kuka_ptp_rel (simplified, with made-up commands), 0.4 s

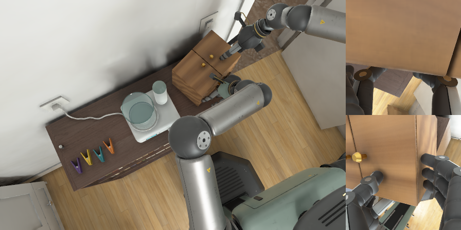R joints -49 144 40 96 -28 37 -123, 610 -145 1223, 11 50 -86, 29 -84 -45, 58, tips 0 -40 145, 23 34 147, 0 36 147, -23 38 147. L joints 121 -6 -117 101 -61 1 -43, 528 -78 1146, 42 -1 -91, 46 -86 22, 7, tips 0 13 144, 23 -90 139, 0 -12 146, -23 -86 141. Torso joints 886. Camera 336 233 2208, 16 -8 -98, -46 -89 0

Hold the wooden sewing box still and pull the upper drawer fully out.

R: PTP_REL {A1 0.15, A2 -0.15, A3 -0.03, A4 0.25, A5 -0.04, A6 -0.10, A7 0.01}
R: GRIP(43.4)
L: PTP_REL {A1 0.78, A2 -2.61, A3 3.46, A4 4.44, A5 -2.86, A6 -0.56, A7 7.05}
L: GRIP(0.0)
L: SET_index({index_x 0.0, index_y 3.3, index_z 1.8})
L: SET_ring({ring_x 0.0, ring_y 4.5, ring_z 2.2})
